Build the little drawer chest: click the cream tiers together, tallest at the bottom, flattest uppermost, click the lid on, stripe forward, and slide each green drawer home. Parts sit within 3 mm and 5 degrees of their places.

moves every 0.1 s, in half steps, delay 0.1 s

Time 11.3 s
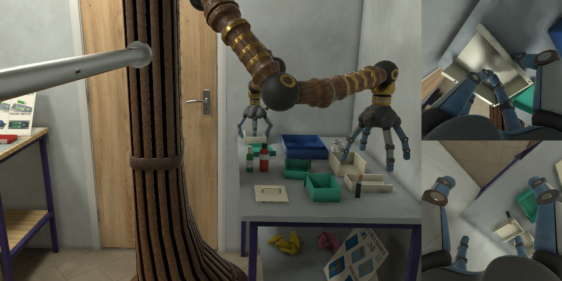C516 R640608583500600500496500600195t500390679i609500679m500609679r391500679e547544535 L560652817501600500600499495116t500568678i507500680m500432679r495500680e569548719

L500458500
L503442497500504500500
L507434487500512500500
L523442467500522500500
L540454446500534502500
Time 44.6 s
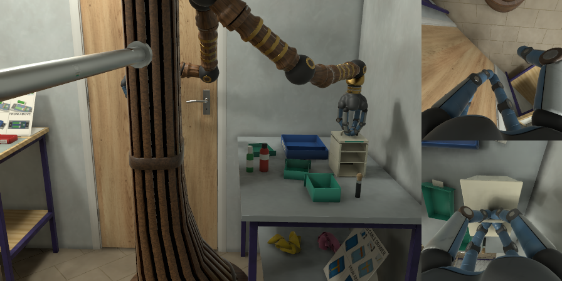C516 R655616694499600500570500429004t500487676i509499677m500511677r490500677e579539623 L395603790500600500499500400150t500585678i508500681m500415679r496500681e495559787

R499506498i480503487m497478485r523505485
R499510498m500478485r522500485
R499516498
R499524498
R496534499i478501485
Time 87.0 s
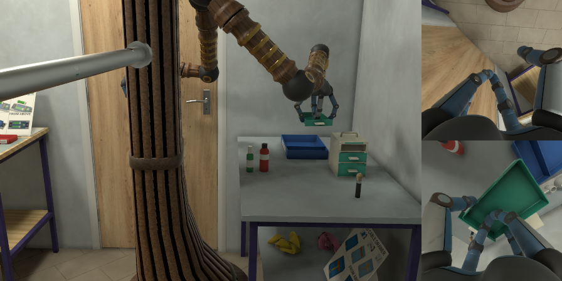C516 R615599690501600501600499503097t500442678i507500679m499559678r495499679e573549595 L395603790500600500499500400150t500585678i508500681m500415679r496500681e495559787

R573498390500504500500e501490440
R575500391500506500500e500488444
R573506390e501488449
R570512392498504500500e502486451
R569518396498504500500e502486457
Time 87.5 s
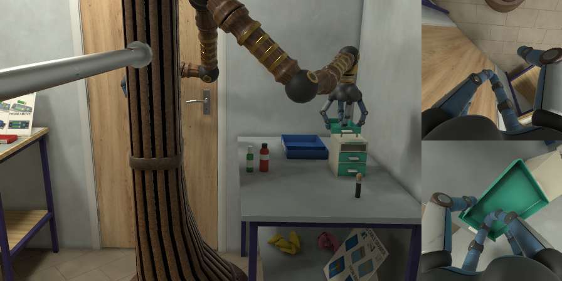C516 R635600661500600501600500499097t500442678i507500679m499559678r495499679e572547578 L395603790500600500499500400150t500585678i508500681m500415679r496500681e495559787

R566526401500504500500e501488465
R553540420500504498500e496494476
R537554443e495500488
R517570471499502498500m501448477e493510504
R503578497e492516516
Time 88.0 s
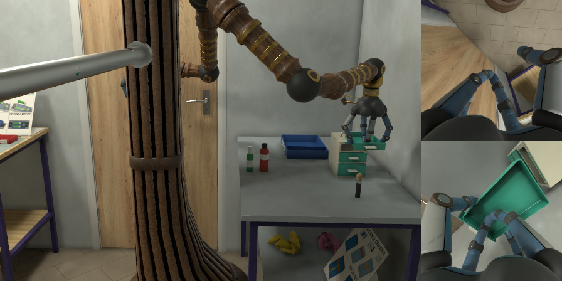C516 R652612637500600501600500495097t500442678i507501679m499559678r495499679e571545570 L395603790500600500499500400150t500585678i508500681m500415679r496500681e495559787

R496568517
R497548528
R499524531
R499506529
R498498518
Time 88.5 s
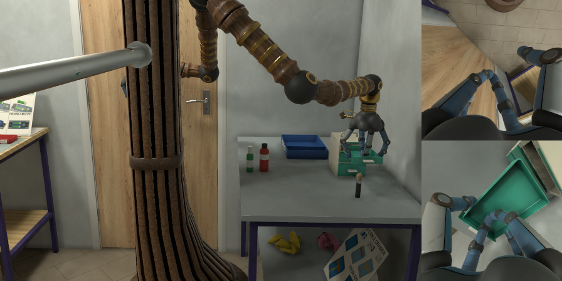C516 R653626642501600501600499495097t500442678i508500679m500559678r496499679e571547576 L395603790500600500499500400150t500585678i508500681m500415679r496500681e495559787

hold
hold
hold
R496500501504500501500
R495500503506500501500
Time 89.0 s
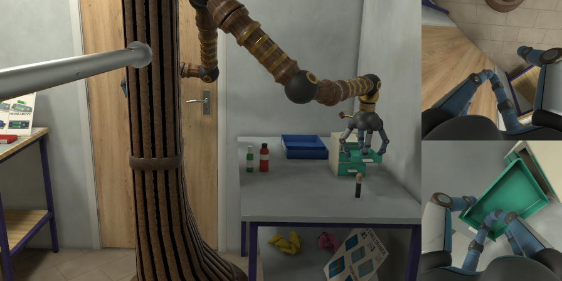C516 R653626644501600501600499495097t500442678i508500679m500559678r496499679e571547577 L395603790500600500499500400150t500585678i508500681m500415679r496500681e495559787

R495500505
R496498507
R498498510
R500498510
R500498515
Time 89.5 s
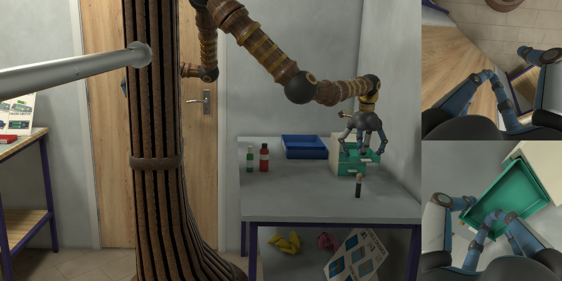C516 R652626647500600503600500495097t500442678i508500679m500559678r496499679e571548578 L395603790500600500499500400150t500585678i508500681m500415679r496500681e495559787

R500498516
R499498520
R498500524502500500500
R499500527
R500500525504500499500
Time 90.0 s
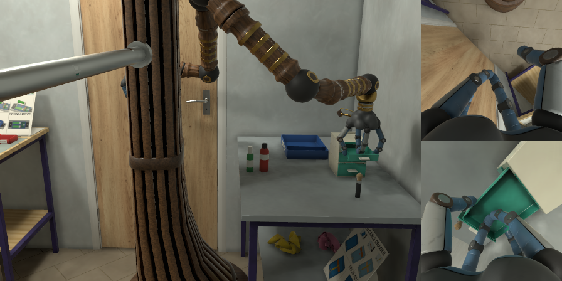C516 R652626653500600504600501495097t500442678i508500679m500559678r496499679e573547582 L395603790500600500499500400150t500585678i508500681m500415679r496500681e495559787

R499500522e508494510
R499500520504500499500
R500500523504500499500
R498500524504500499500
hold
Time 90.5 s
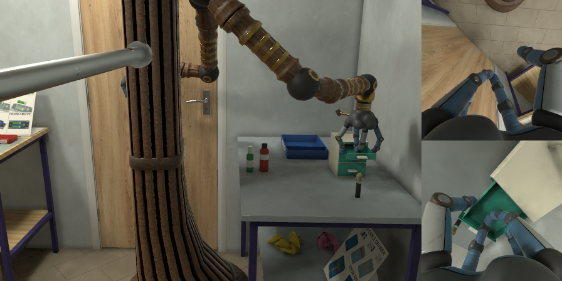C516 R653627660500600507600500495097t500442678i508500679m500559678r496499679e575546586 L395603790500600500499500400150t500585678i508500681m500415679r496500681e495559787

R498498501
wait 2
Rt500509497m500475493
Rt500471499m500519501
Rt500468499m500520501
Rt500466498
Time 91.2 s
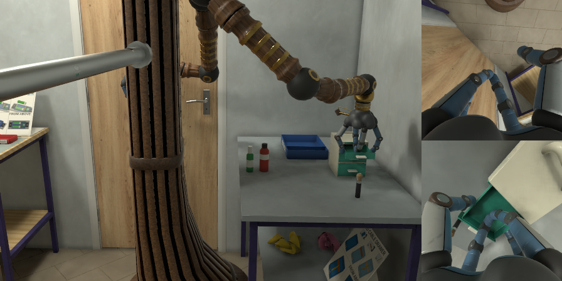C516 R653627661500600507600500495102t500437678i508500679m499559679r496499679e575546587 L395603790500600500499500400150t500585678i508500681m500415679r496500681e495559787

Rt500495500m500512499
Rt500511501m500501499
Rt500516501m500497499
Rt500511501m500496500
hold
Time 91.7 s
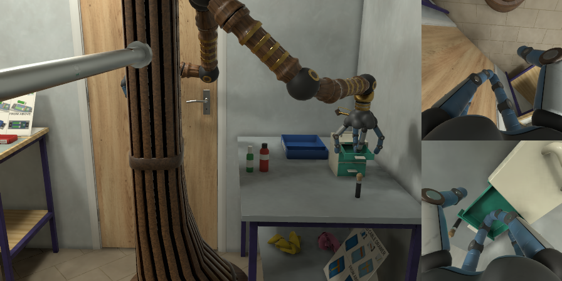C516 R653627661500600507600500495137t500420678i508500679m500577679r495499679e575546586 L395603790500600500499500400150t500585678i508500681m500415679r496500681e495559787

hold
hold
R499480498
R499460496
R498452485504500501500
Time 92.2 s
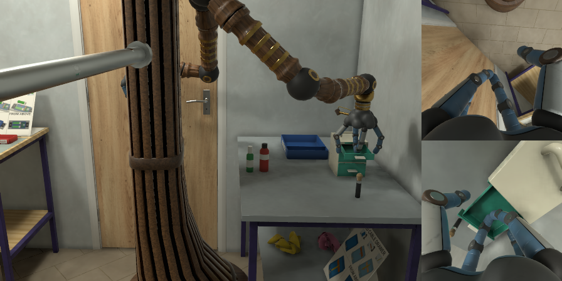C516 R653625661500600507600500495130t500425679i508500679m500575679r495499679e575546586 L395603790500600500499500400150t500585678i508500681m500415679r496500681e495559787

R497456472508500500500
R496470450516500500500e474512446
R497486431523500500500e458522436
R495498420527498499500e446528437
R496502419529498499500
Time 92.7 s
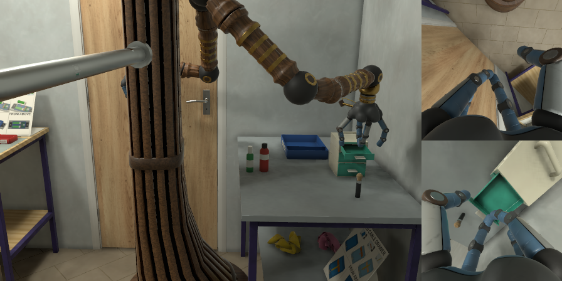C516 R653616651501598519600500495130t500425679i508500679m500575679r495499679e569549574 L395603790500600500499500400150t500585678i508500681m500415679r496500681e495559787

R496508425527500501500
R496518435523500500500
R498528458516500500500
R497536479510500500500
R498540491
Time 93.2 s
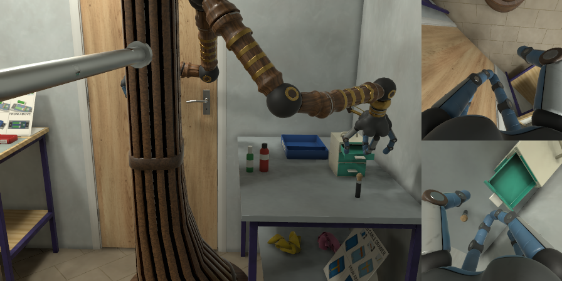C516 R652619635502592539600500496130t500425679i508500679m500575679r495499679e555556564 L395603790500600500499500400150t500585678i508500681m500415679r496500681e495559787

R499538498502500500500
R499538506
R499534514e506502510
R499516531e510498511
R499494543e513496516
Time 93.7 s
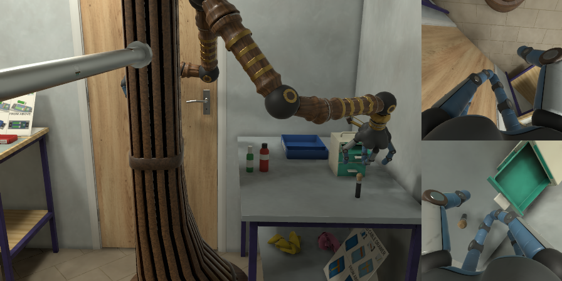C516 R652631636501590543600501496130t500425679i508500679m500575679r495499679e555557567 L395603790500600500499500400150t500585678i508500681m500415679r496500681e495559787

R500486549e516494518
R499488551
R501490554
R501494554
R500496549
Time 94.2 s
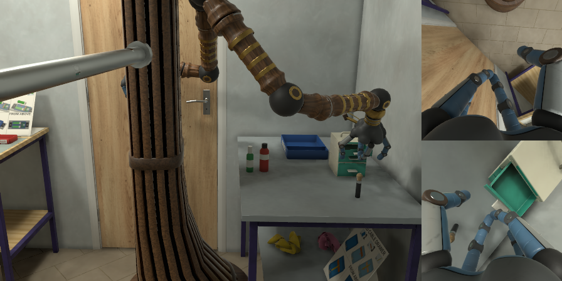C516 R653629649501591542600501496130t500425679i508500679m500575679r495499679e559556572 L395603790500600500499500400150t500585678i508500681m500415679r496500681e495559787

R499496543
R499496537
R499498531
R499498522
R500498515
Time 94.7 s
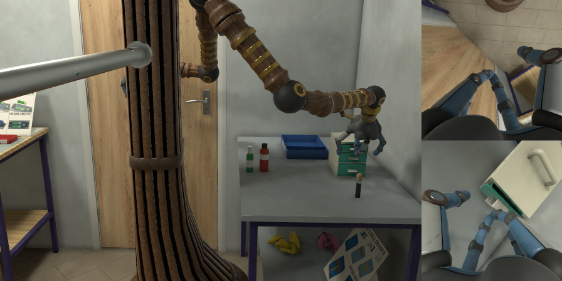C516 R653628661501591542600501496130t500425679i508500679m500575679r495499679e563555578 L395603790500600500499500400150t500585678i508500681m500415679r496500681e495559787

R498498508
hold
hold
hold
R497500479t500517500i489500486m500482500r514501485e497498487
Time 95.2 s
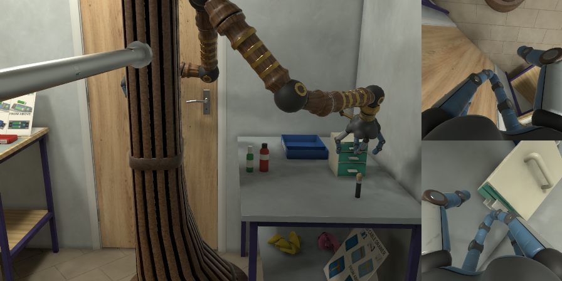C516 R653628663501591542600500496130t500425679i507500679m500575679r495499679e564555579 L395603790500600500499500400150t500585678i508500681m500415679r496500681e495559787

R494498457t500512500i532500500m500488500r473501499e490502475
R492488442498500500500t500502500i560500503m500497500r436501501e483504469
R484476440492500500500t500489500i563500504m500510500r431501504e481504468
R472448446479500501500t500489500i545500500m500511500r450500501e494494467
R461424457467500502500
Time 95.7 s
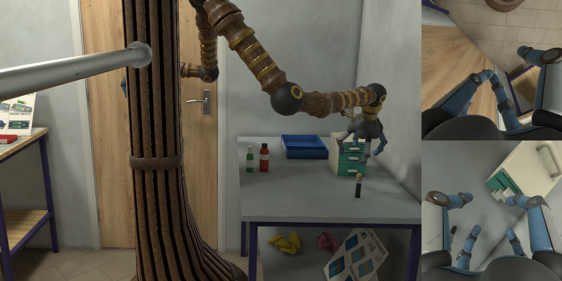C516 R651625651502592538600500496121t500429679i563500681m500570679r437500681e560556573 L395603790500600500499500400150t500585678i508500681m500415679r496500681e495559787

R456410468460500502500
R454408476460500502500i502500499
R459418482464500503500e541464494
R467432483470500503500
R476450488483498504500i499500500r501500500
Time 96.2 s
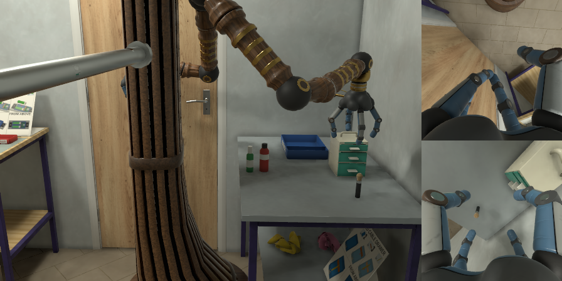C516 R640602643502600506600498495129t500425679i575500679m500574679r424500679e564551567 L395603790500600500499500400150t500585678i508500681m500415679r496500681e495559787

R484464492491500504500
R489480493
hold
hold
hold
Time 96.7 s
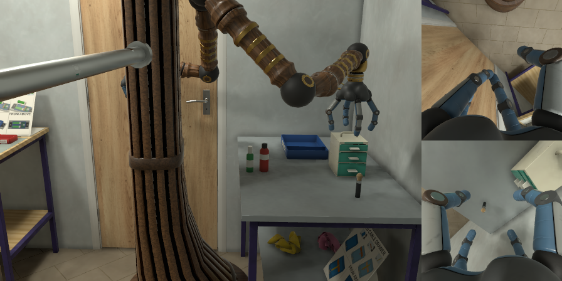C516 R637596641500600500600500495129t500425679i575500679m500574679r425500679e567548567 L395603790500600500499500400150t500585678i508500681m500415679r496500681e495559787

hold
hold
hold
hold
hold
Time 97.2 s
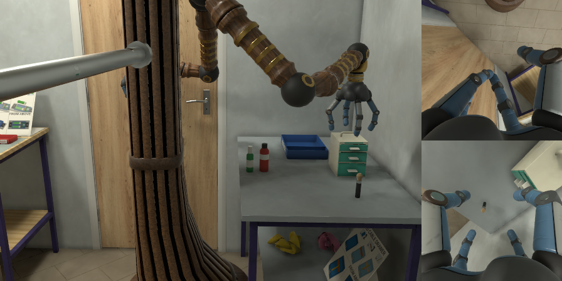C516 R637596641500600500600500496129t500425679i575500679m500574679r425500679e567548567 L395603790500600500499500400150t500585678i508500681m500415679r496500681e495559787

hold
hold
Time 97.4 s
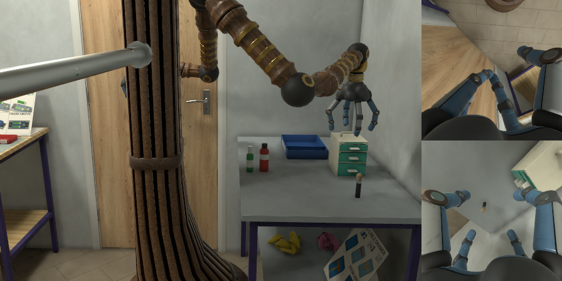C516 R637596641500600500600500496129t500425679i575500679m500574679r425500679e567548567 L395603790500600500499500400150t500585678i508500681m500415679r496500681e495559787

hold
hold
hold
hold
hold
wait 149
done
